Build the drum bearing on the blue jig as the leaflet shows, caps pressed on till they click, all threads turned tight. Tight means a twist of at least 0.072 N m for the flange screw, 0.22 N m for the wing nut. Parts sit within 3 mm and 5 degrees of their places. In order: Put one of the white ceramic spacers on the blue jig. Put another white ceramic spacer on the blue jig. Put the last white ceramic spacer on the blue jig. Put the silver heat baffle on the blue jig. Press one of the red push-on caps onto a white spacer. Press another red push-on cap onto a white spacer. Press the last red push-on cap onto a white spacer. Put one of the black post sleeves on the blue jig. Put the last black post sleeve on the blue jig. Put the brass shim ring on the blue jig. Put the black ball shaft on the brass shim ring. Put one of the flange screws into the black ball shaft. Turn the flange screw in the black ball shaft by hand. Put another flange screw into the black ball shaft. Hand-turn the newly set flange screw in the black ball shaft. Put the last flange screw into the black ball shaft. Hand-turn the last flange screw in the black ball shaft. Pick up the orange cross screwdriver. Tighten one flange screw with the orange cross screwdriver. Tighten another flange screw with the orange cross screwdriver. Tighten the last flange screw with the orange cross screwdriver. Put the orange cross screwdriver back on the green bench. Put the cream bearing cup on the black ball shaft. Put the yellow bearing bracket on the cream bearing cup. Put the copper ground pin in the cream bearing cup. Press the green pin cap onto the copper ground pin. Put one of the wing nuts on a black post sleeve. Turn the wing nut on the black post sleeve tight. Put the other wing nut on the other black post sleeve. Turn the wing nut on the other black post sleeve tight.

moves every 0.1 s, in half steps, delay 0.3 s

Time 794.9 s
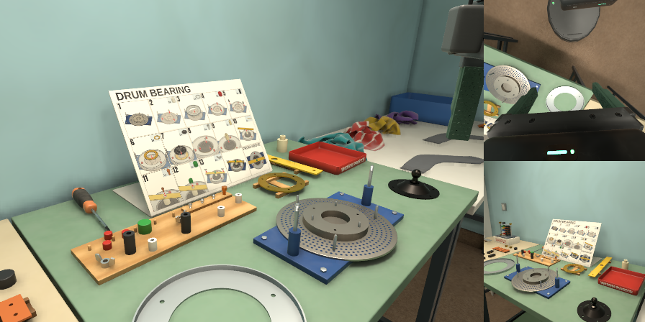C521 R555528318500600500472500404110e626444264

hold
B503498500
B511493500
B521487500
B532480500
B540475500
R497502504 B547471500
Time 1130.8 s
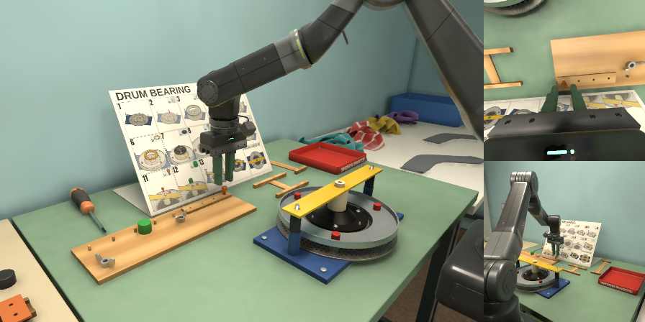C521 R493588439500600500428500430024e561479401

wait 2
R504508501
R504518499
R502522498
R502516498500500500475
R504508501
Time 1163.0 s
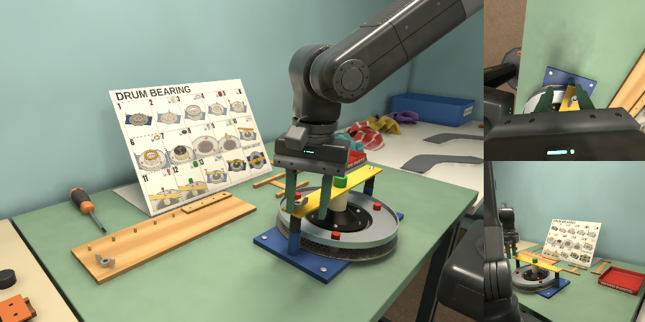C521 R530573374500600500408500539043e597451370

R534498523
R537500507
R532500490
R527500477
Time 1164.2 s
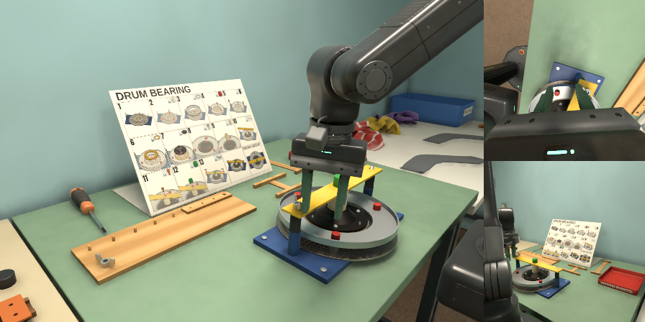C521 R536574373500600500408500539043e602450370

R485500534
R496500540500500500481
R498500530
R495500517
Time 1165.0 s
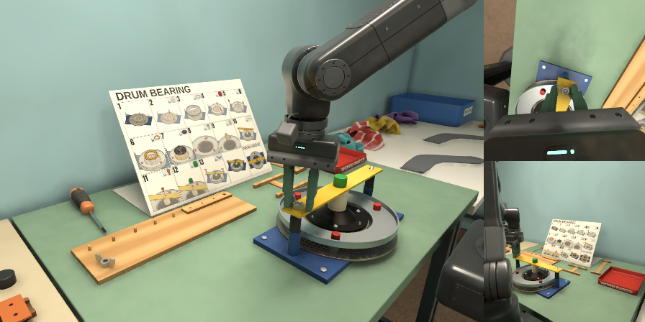C521 R528574380501600499408501539024e595452372

hold
R502498500500500500500
hold
R502498500500506500500
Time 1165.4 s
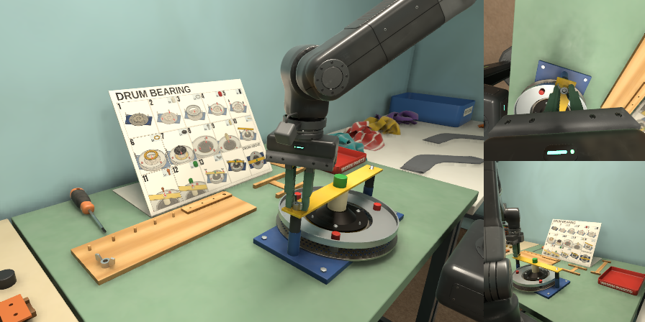C521 R528574380500600500408500539015e595452372

R502498500500534500500
R502498500500562500500
R502498500500576500500
R502498500500578500500
R502498500500578500500
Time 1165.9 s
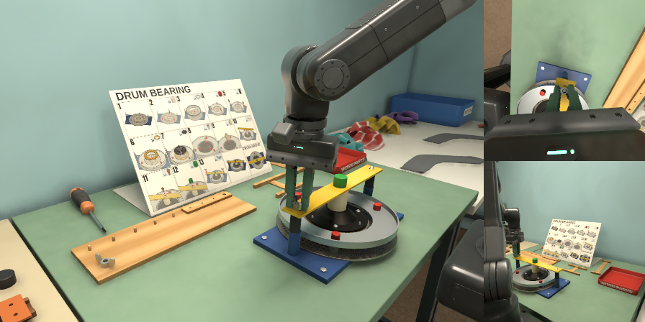C521 R528574380500600500413500549014e595452372

R502498502500574500500
R502498502500548500500
R502498502500520500500
hold
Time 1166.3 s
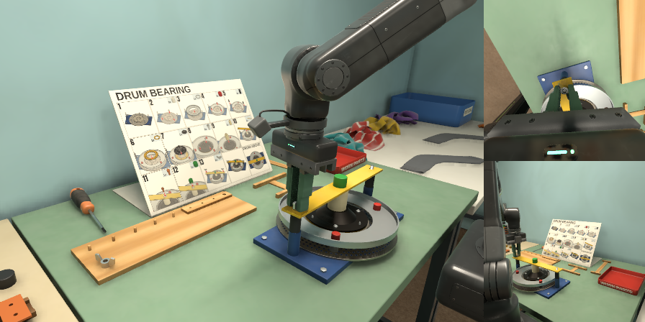C521 R528574380500600500452500588014e595452372

hold
R502498500502504500511
hold
R502498500500504500500
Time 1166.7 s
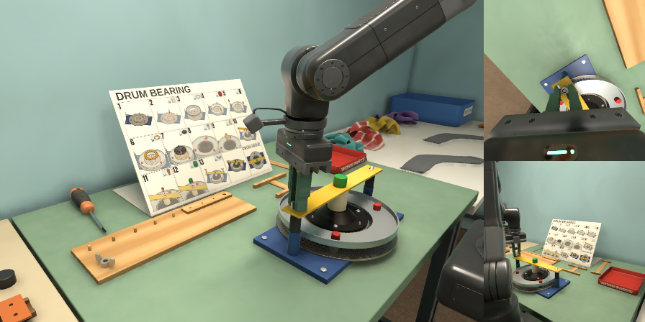C521 R528574380500600500470500595015e595452372

hold
hold
hold
R502486502
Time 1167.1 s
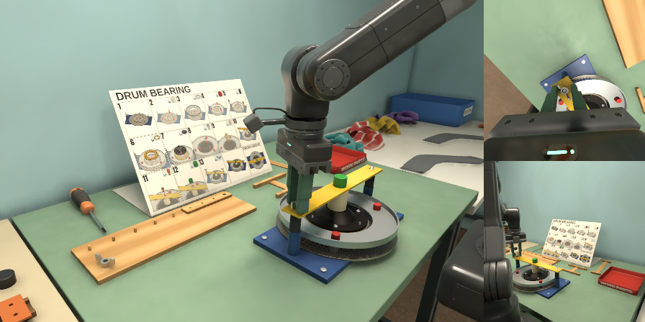C521 R528574380500600500471500596026e595452372

R498464502500498500500
R480450498500482500500
R451452493500454500500
R419468488500428500500
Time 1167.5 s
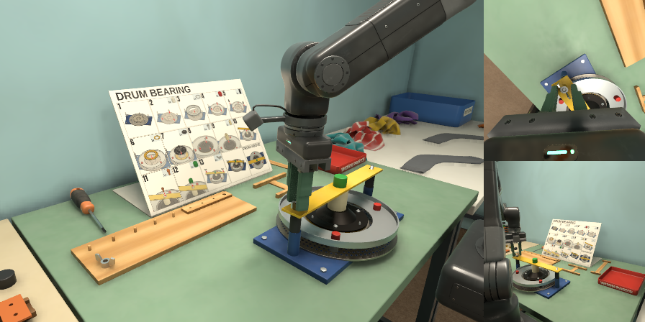C521 R528572380500600500472500596026e596452372

R397486486500410500500
R387502486500400500500
R385514486500396500500
R385522486500396502500
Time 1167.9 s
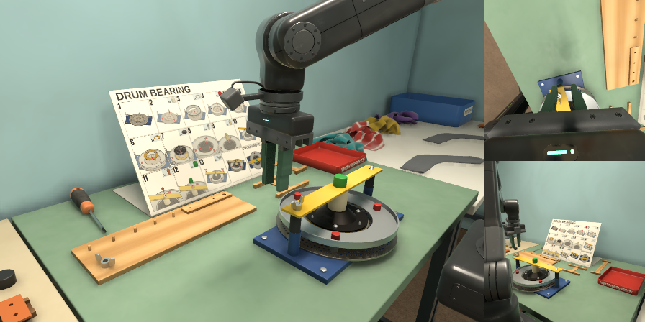C521 R514563378500600500436500577026e593453371

R387526486500398502500
R389530487500398500500
R389536485498400500500
R389542485498402502500
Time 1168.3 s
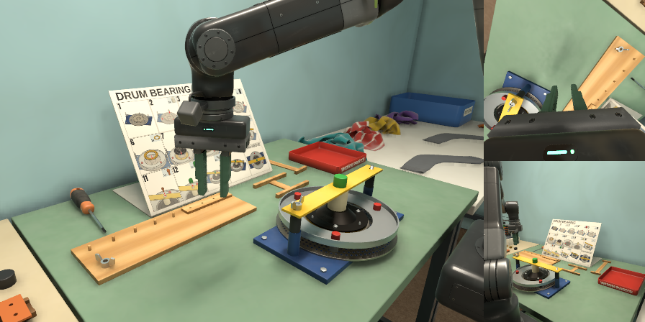C521 R488567375500600500400500509026e573464369

R393546486500402502500
R401548487500408502500
R415552488500422502500
R438548492500442502500
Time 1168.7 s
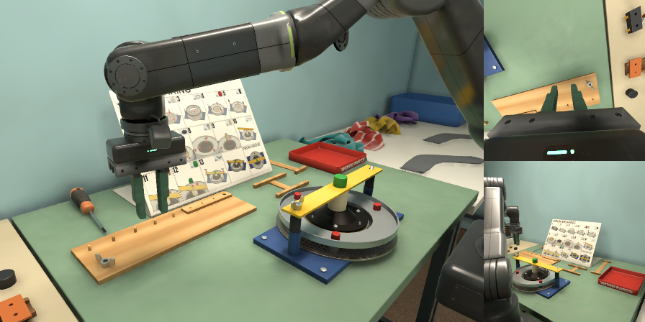C521 R463575372501600500421501438026e553484367

R466540496500466502500
R486528497500486502500
R498518500
R502510500
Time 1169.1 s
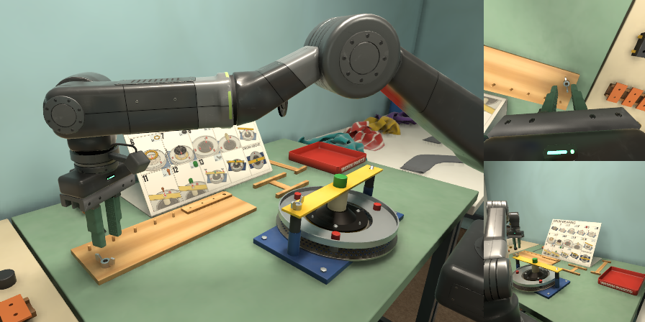C521 R446586370501600500463500407026e538508364

R502502500
hold
hold
hold
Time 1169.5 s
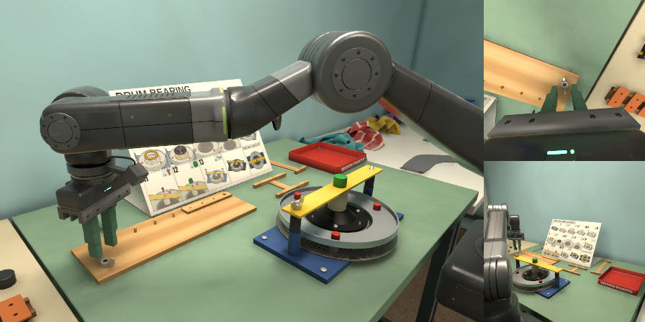C521 R445590370500600500466500406026e536513364

hold
R504496499
hold
hold
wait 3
